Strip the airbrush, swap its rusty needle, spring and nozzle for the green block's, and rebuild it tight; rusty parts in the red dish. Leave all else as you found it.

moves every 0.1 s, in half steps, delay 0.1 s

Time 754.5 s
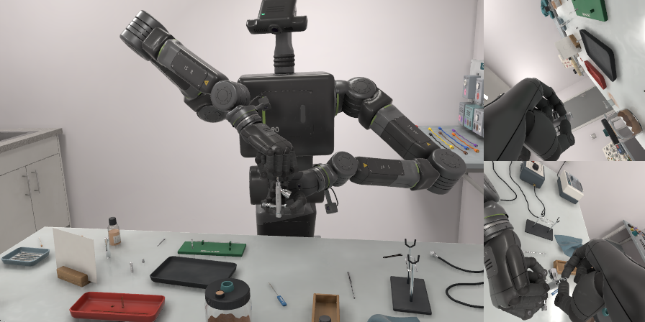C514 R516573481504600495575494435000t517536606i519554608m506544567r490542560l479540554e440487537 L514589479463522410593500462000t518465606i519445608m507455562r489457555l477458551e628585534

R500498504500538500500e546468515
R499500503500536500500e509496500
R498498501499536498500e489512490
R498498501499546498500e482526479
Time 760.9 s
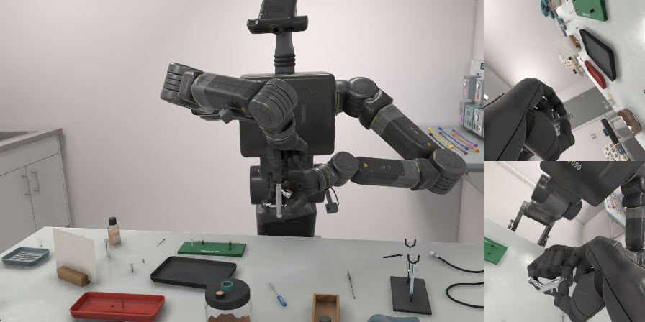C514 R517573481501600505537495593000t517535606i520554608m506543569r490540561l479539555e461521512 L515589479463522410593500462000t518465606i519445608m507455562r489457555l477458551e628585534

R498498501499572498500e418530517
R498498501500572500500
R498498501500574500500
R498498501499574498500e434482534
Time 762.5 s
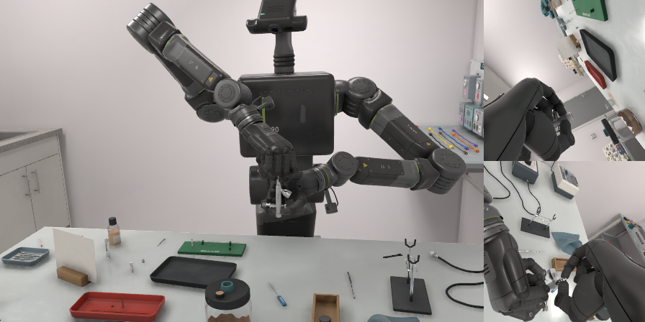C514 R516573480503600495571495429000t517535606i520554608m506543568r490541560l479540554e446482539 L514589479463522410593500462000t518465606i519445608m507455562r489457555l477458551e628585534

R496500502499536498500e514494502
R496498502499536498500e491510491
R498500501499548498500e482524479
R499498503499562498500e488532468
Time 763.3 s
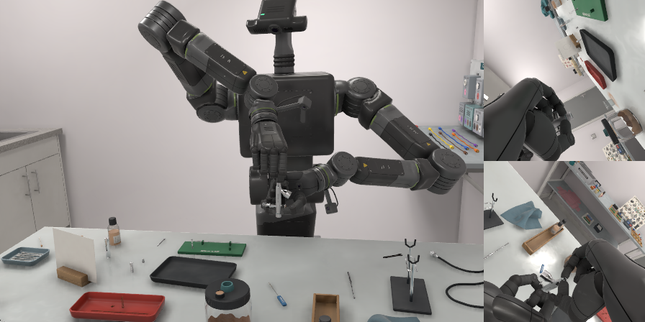C514 R515573481499600493504493400000t517535606i520554608m506543568r490541560l479540554e451485534 L514589479463522410593500462000t518465606i519445608m507455562r489457555l477458551e628585534

R502500504500564500500e538530463
R502498504500552500500e522540462
R500500504500532500500
Re506514489
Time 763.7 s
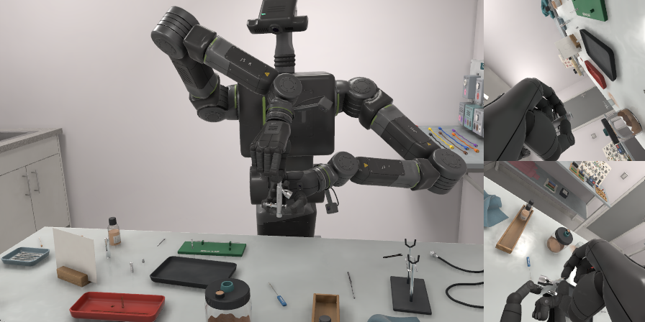C514 R515573481497600493460493408000t517535606i520553608m506543568r490541560l479540554e459490527 L515589479463522410593500462000t518465606i519445608m507455562r489457555l477458551e628585534

hold
hold
hold
hold
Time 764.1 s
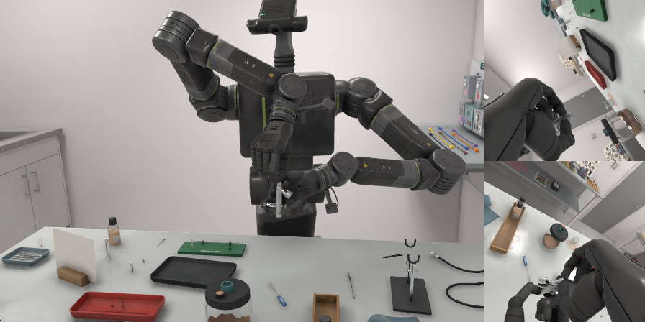C514 R515573481497600493455493411000t517535606i520553608m506543568r490541560l479540554e460491526 L514589479463522410593500462000t518465606i519445608m507455562r489457555l477458551e628585534

R498498501502498499500i500498499
R497498503502494499500t500501500i500499500
R497498503500482500500t500499500i500501500
R499498503500466500500
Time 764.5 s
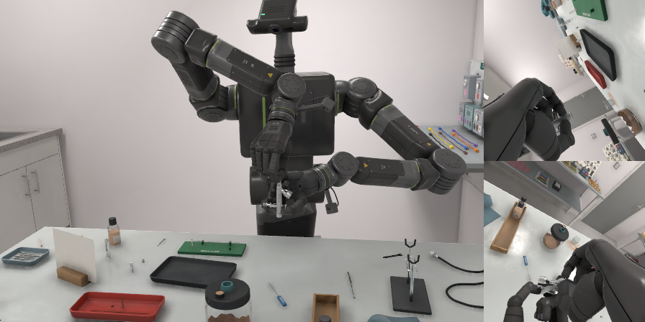C514 R515573481497600494457494410000t517535606i519554608m506543568r490541560l479540554e459492526 L515589479463522410593500462000t518465606i519445608m507455562r489457555l477458551e628585534

R498498501500444500500t500498500i500502500
R498500501500422500500t500497501i500502500e420514518
R497500499500406500500t500495500i500505500
R498498501500400500500t500496500i499507499m500500503r500500502l500500502
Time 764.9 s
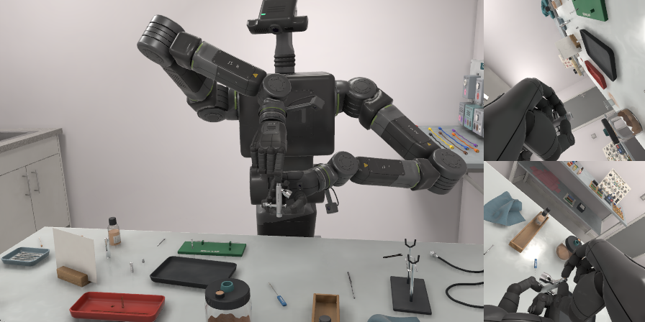C514 R515573481499600494493494400001t517533606i519556608m506543568r490541560l479540554e448494528 L515589479463522410593500462000t518465606i519445608m507455562r489457555l477458551e628585534

R498498501500408500500t500499500m500500505r500499504l500498503e425532524
R500496500500420500500r500499505
R502496499500430500500i499501500m500500503r500500502l500499503
R504496500500434500500r500500502
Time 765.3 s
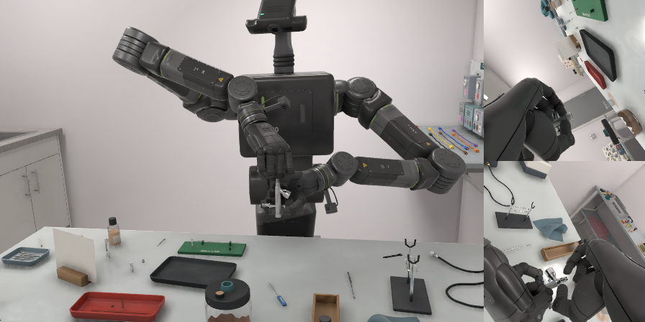C514 R515573481502600495555495416007t517530607i519562607m506543572r490540564l479539557e432499532 L514589479463522410593500462000t518465606i519445608m507455562r489457555l477458551e628585534

R504496500499434498500m500500501e461576487
R503498501500434500500e462604478
R498500501500428500500e479624468
R501500502498418501500e503626462
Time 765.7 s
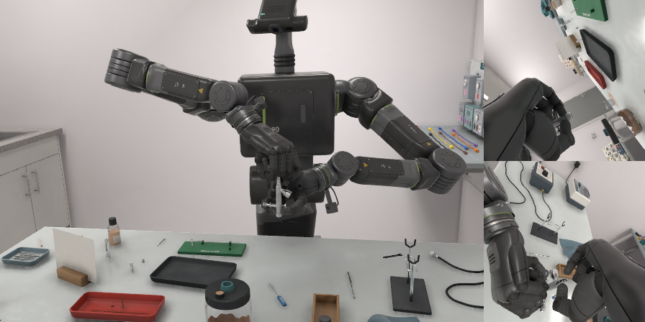C514 R516573481504600497586495450007t517531607i518563608m506543574r490540566l478539559e425513530 L514589479463522410593500462000t518465606i519445608m507455562r489457555l477458551e628585534

R501500502500410500500
R503498503501402502500
R506496504500394500500
R507498506500390500500
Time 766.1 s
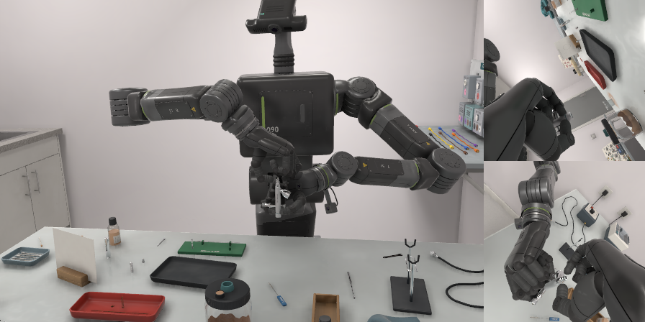C514 R516573480505600500599495509007t517531607i518563608m506543574r490540566l478539559e429533522 L514589479463522410593500462000t518465606i519445608m507455562r489457555l477458551e628585534

R505500507501392502500e603506452 Le502500499
R502498505499392503500e610486458
R502496505499396503500
R502496505499408503500e598480479 Le500500500
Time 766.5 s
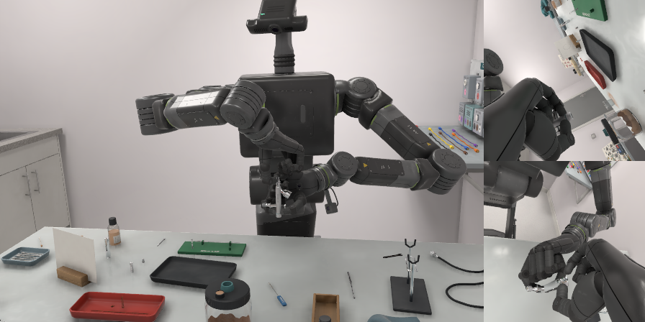C514 R517573481504600504565494576007t517531607i518563608m506543574r490540566l478539559e449535512 L514589479463522410593500462000t518465606i519445608m507455562r489457555l477458551e628585534

R500498504499422503500e582464488
R498498505497428503500e571440497
R498498505499434503500e569424507
R497496503498446501500e559426511
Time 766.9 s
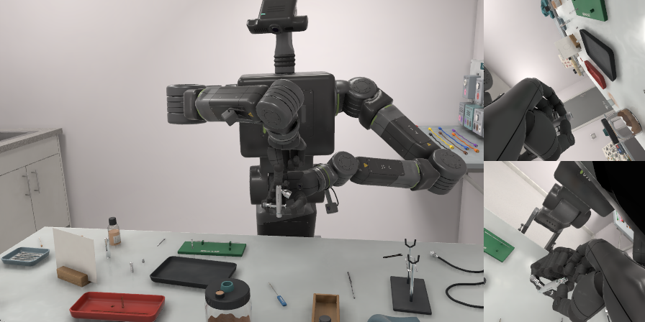C514 R517573482500600505511495599007t517531607i518563608m506543574r490540566l478539559e466528510 L515589479463522410593500462000t518465606i519445608m507455562r489457555l477458551e628585534

R498496501498470501500
R498498501500490500500
hold
hold
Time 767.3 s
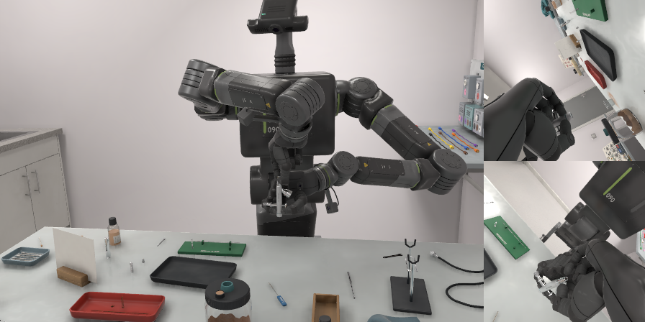C514 R517573482498600505486495599007t517531607i518563608m506543574r490540566l478539559e474519511 L515589480463522410593500462000t518465606i519445608m507455562r489457555l477458551e628585534

Rt500501500i500499500
R500498504498500501500t500505500i500495501
Ri500495500
Ri501495500
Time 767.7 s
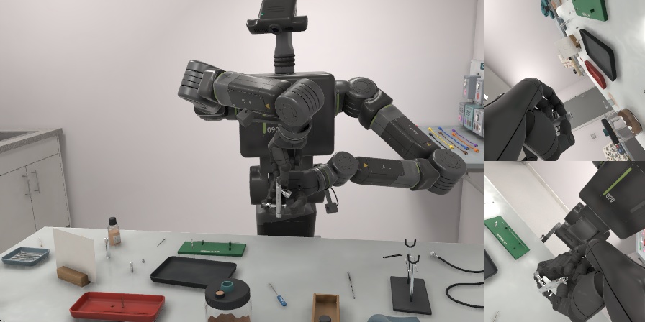C514 R517573482498600505486495599005t517532607i518562608m506543574r490540566l478539559e474519511 L514589479463522410593500462000t518465606i519445608m507455562r489457555l477458551e628585534

R498498501t500502500i501494500
R498498501500504500500
R499498503500506500500t500502500i500495500
R499498503500512500500t500499499i500499499
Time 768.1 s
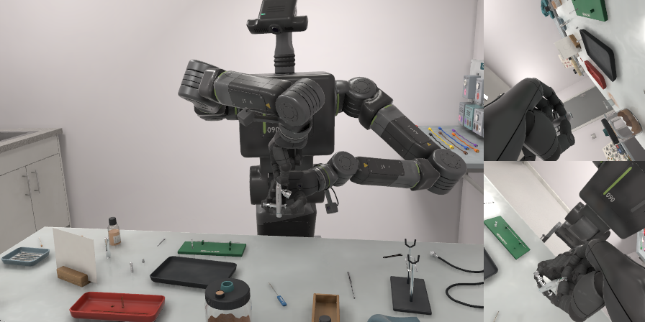C514 R517573482498600505487495599000t517536607i519555609m506543574r490540566l478539559e474519511 L515589479463522410593500462000t518465606i519445608m507455562r489457555l477458551e628585534

R499498503500522500500t501500498i501498498m500500498r500501498l501501498
R498498501499534498500m500500497r500500497e477496502
R496498502499552498500t500503499i500497499m500500497l501500497
R496498500499566498500m500500497r500500497l500500498e436506504
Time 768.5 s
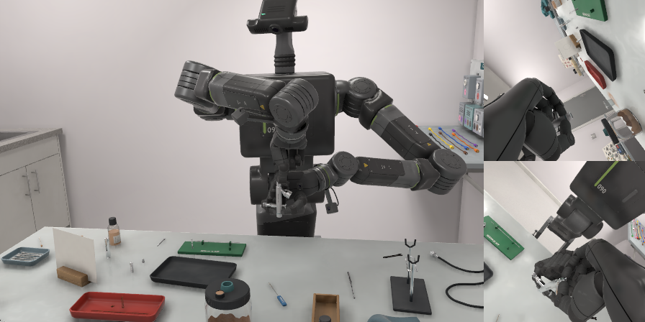C514 R517573482499600505502495600000t518535606i519554608m506543572r491541564l479540558e471519511 L515589479463522410593500462000t518465606i519445608m507455562r489457555l477458551e628585534

R496498502499574498500m500500497l500500498e420524502
R498498501499576498500t501503499r499501498
R498500501499576498500m500501498r499501498l500501499e415520516
R497498499499576498500
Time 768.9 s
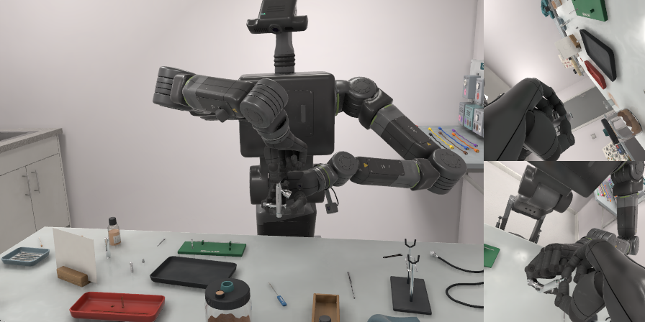C514 R517573481502600504550496587000t517536606i519554608m506543569r490540561l479540555e456521512 L514589479463522410593500462000t518465606i519445608m507455562r489457555l477458551e628585534

R498498501499574498500
R498498501500576500500
R496498502500576500500e434476538
R496498502497574499500
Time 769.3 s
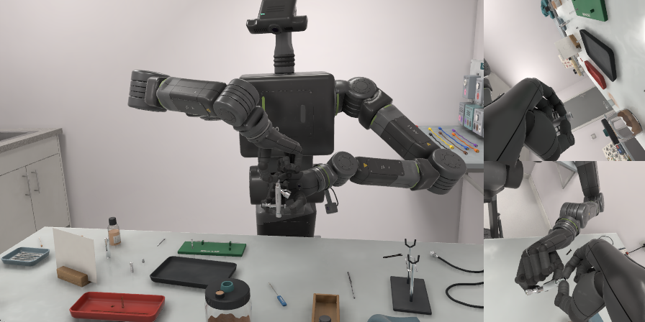C514 R517573481504600502588496548000t517536606i519554608m506544567r490541560l478541554e440522518 L514589479463522410593500462000t518465606i519445608m507455562r489457555l477458551e628585534

R498498501497576499500
R499498503499576498500e463452540
R499498503499576498500
R499498503499576498500e501414541 Lt503480488i505520483
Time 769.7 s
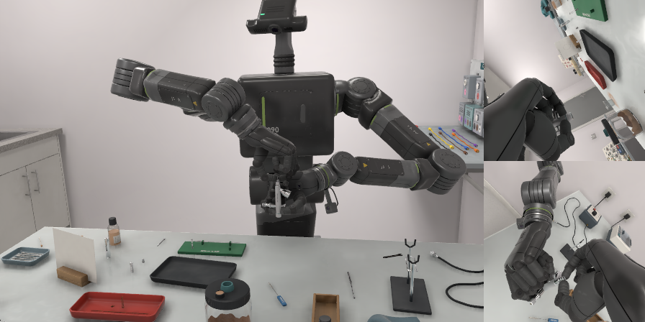C514 R516573481504600499600496497000t517536606i519554608m506544567r490541560l478541554e430514526 L514589479463522410593500462000t518465606i519445608m507455562r489457555l477458551e628585534

R501500502497576499500i501497498
R502498504497572499500
R502498504499558498500
R501498502500542500500
